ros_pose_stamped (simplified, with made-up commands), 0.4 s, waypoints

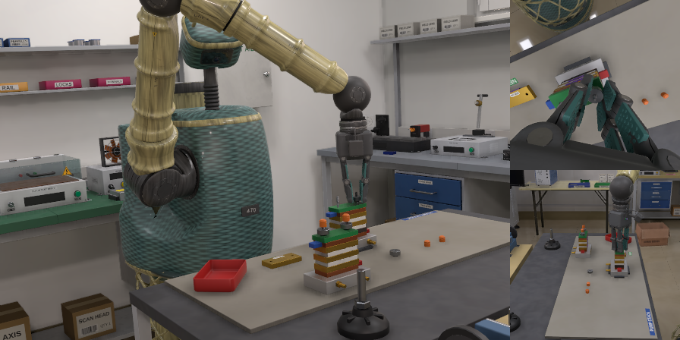R 546 53 135, 1 0 -100, 68 73 0, 18. Camera 1482 -972 410, -78 61 -15, 62 78 -6
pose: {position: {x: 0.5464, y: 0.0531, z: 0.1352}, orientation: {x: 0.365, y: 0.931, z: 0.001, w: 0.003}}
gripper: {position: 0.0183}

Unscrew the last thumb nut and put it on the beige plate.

pose: {position: {x: 0.5460, y: 0.0543, z: 0.1359}, orientation: {x: -0.074, y: 0.997, z: 0.006, w: -0.001}}
gripper: {position: 0.0004}
